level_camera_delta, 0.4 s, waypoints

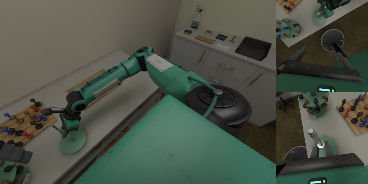R -367 562 193, -51 76 -40, -62 -1 78, 20. L -286 257 32, 0 100 0, 99 0 14, 110. Base. Camera 688, 0 78 63, 100 0 0

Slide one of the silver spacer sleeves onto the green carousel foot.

R501546501500501500494 L500500500500500500500 B500500500
